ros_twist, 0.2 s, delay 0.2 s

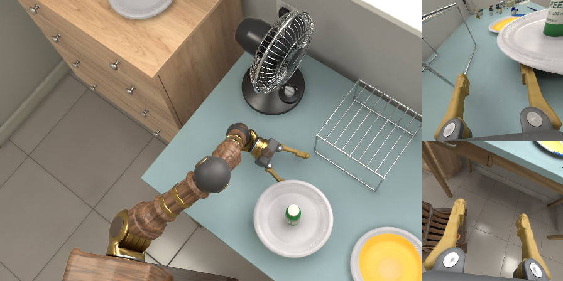R 401 -95 24, 23 78 -58, 96 -28 -1, 100. L 465 515 50, 89 -34 -30, -36 -93 0, 100. Camera 488 36 1611, -18 32 -93, 98 18 -12

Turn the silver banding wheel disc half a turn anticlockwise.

right_twist: {linear: {x: 0.000, y: 0.000, z: 0.000}, angular: {x: 0.00, y: 0.00, z: 0.00}}
right_gripper: {position: 0.100}
left_twist: {linear: {x: -0.091, y: -0.082, z: -0.002}, angular: {x: 0.00, y: 0.00, z: -0.23}}
left_gripper: {position: 0.100}
